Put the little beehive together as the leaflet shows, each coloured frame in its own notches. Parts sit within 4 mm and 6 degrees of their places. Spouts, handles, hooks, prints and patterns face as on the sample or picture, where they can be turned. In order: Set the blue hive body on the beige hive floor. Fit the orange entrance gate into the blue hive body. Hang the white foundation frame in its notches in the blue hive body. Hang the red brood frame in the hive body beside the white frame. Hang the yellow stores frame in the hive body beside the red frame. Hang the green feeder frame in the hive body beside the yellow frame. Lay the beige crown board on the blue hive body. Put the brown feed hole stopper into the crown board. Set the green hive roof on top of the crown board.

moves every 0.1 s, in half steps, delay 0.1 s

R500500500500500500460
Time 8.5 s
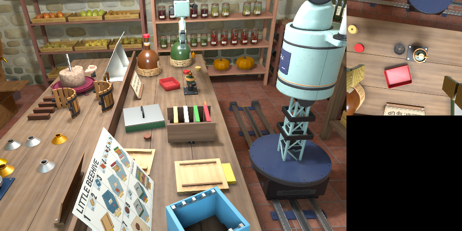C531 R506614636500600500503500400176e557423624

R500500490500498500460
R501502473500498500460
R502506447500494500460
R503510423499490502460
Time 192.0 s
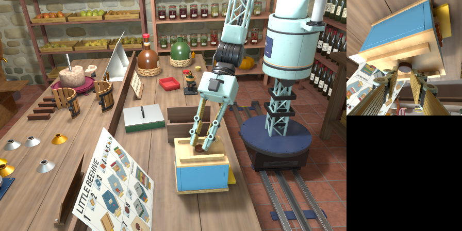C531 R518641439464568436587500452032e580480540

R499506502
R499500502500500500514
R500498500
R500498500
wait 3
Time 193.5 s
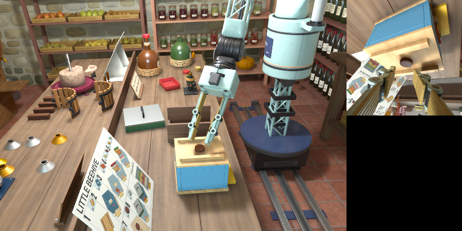C531 R518635442464568436587501451046e581474543

R466474596507498503500
R458494605514494511500
R458504605523492519500
R461508599530492524500
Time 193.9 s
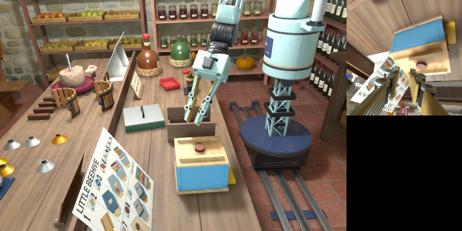C531 R511628464461570439588509454023e575462555

R463512591531494525500
R463514586533494526500
R466514580533494526500
R467516579533494526500
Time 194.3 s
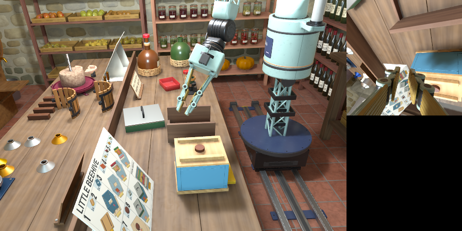C531 R504630483452573451587533464023e573459559

R467516579533494526500
R467518579533494526500
R465518578531494528500
R464520579533494529500
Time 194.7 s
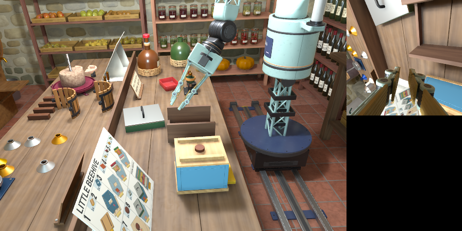C531 R498633497443573462582552477023e572460559

R464520579533494529500
R462522582531494528500
R459526588531494528500
R453528593530494527500
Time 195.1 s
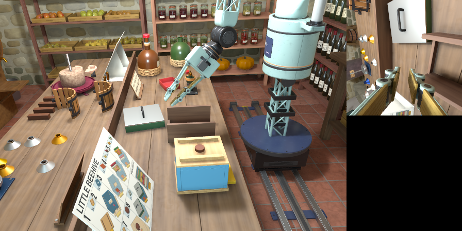C531 R490637516431567474570571498023e566467559

R450532596528496525500
R446536592519498518500
R446538582511500509500
R449538566
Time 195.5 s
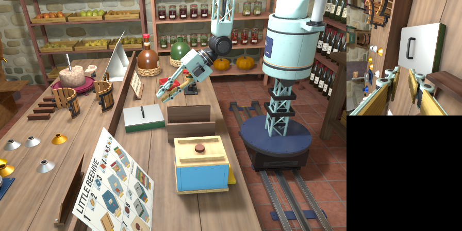C531 R479644535423561481559579513023e555476563

R457536547
R468530523
R478522511
R490512502
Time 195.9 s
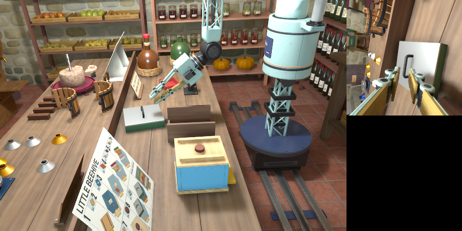C531 R472650543422560482559580514023e548482568

hold
hold
hold
R487510497
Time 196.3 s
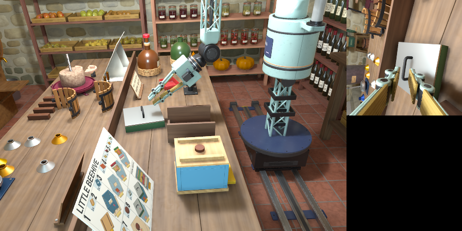C531 R470651544422560483559580514023e547483568

R472520493
R459532487499500502500
R456536488
R460532488
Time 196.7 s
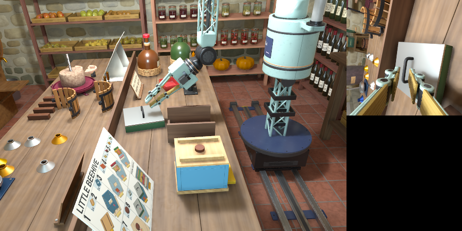C531 R465655542422560483559580514023e545488568

R466526491
R475518493
R481516495
hold
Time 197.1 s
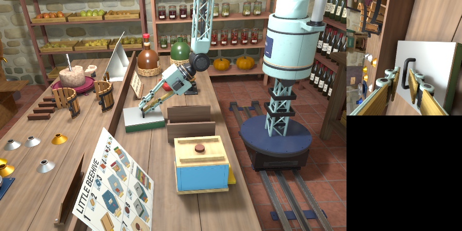C531 R458661540422560483558580513023e542494569

hold
hold
R500500500500498500477
hold
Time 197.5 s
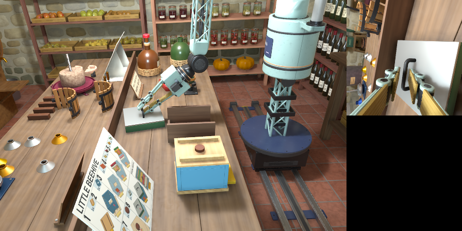C531 R457662540422560482558580513023e541496569

R499500502500500500500
hold
hold
hold
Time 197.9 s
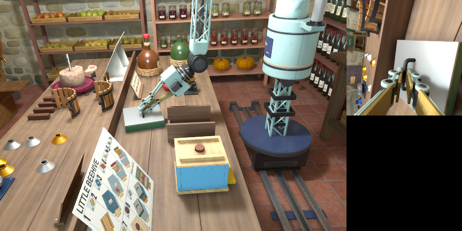C531 R457662540422560482558580513009e541496570

hold
hold
R501484498
R501464498
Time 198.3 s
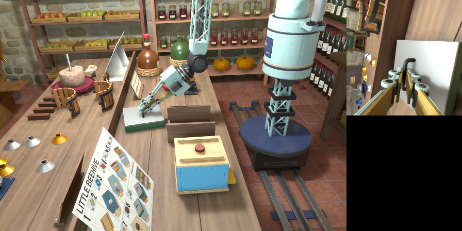C531 R457661540422560482558580513008e541495570

R505434494
R509412486
R518400471
R528400456
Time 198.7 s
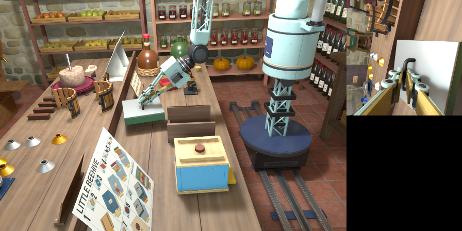C531 R459645537422560482559580514008e547480571

R538412438
R545426426
R552440416499504502500
R556452412
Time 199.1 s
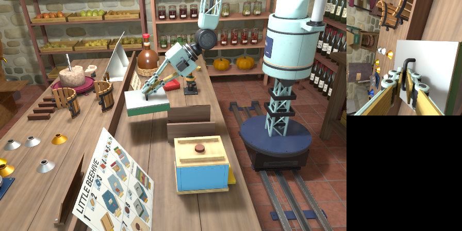C531 R467630523422560483559580513008e561467564

R558462406500504503500
R560472404500504503500
R561478403499506502500
R560482404499506502500
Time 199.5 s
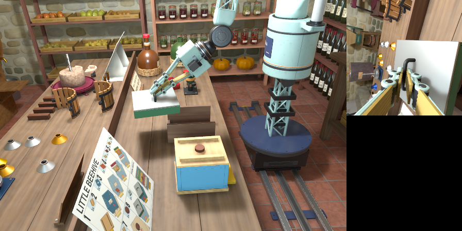C531 R479623503421560487559580511008e576465552

R561488403497504500500
R561492403497504500500
R563494404499504502500
R563496404499504502500
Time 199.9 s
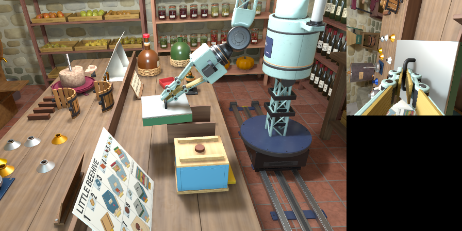C531 R490622486421560490560580508008e586467544

R561494403496504502500
R560496404496504502500
R560498404499502502500
R560498404499502502500
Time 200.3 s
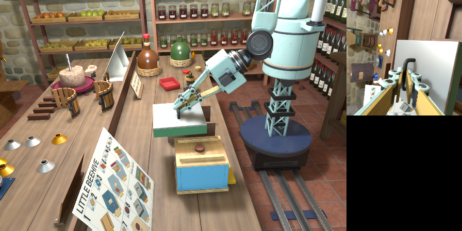C531 R504622463420560494560580505008e601475531

R559500409
R556504412
R548506425497498503500
R536508439
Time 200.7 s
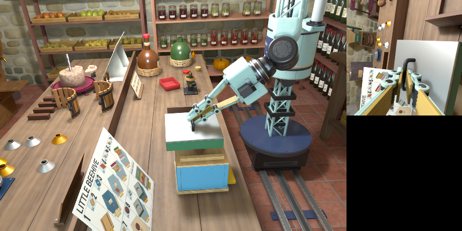C531 R516623445420560496560580504008e611485523

R523512459
R515512476
R506506489
R503500497498498499500
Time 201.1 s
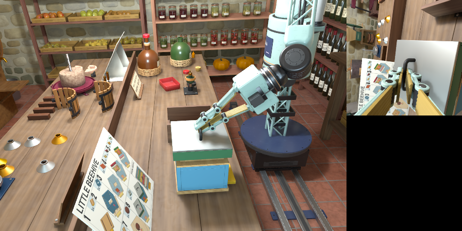C531 R519625438420559495559581504008e614489520

hold
hold
R501508498500502500500
R501518498
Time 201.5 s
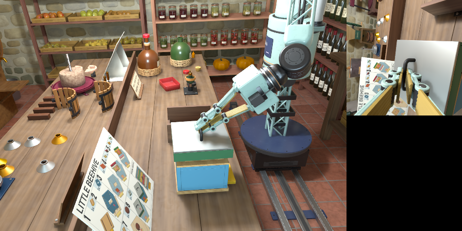C531 R519625438420560495560580504008e614489520

R501524498499502502500
R502522501
R502518501
R500518500
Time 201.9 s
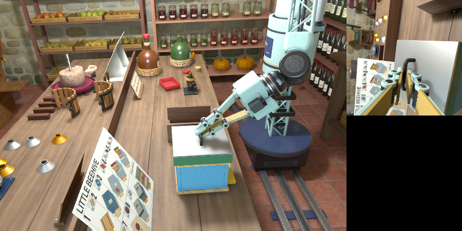C531 R520630438420559495559580502008e613494518

R500520500
R500522500
R502520501
R503516500
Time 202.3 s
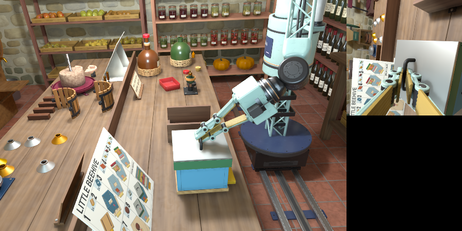C531 R519635438420560495560580502008e613498517

hold
R500500500
hold
hold
